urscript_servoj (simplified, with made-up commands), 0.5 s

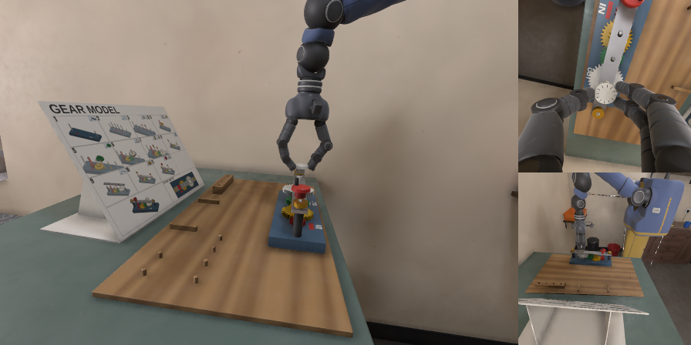R joints 10 120 -29 119 -61 17 108, 450 -704 145, 0 0 -100, 100 9 0, 32, tips 0 -28 176, 15 27 178, -15 26 179. Torso joints 603. Base. Camera 543 -32 272, 3 -97 -24, -100 -4 6
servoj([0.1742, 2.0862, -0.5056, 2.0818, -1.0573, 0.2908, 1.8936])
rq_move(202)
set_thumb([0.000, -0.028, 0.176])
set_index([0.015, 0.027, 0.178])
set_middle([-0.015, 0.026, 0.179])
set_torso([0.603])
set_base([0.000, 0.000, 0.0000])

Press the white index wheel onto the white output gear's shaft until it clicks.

servoj([0.1684, 2.0718, -0.5100, 2.0889, -1.0522, 0.2709, 1.9008])
rq_move(226)
set_thumb([0.000, -0.024, 0.175])
set_index([0.015, 0.023, 0.177])
set_middle([-0.015, 0.023, 0.178])
set_base([0.000, 0.000, -0.0003])
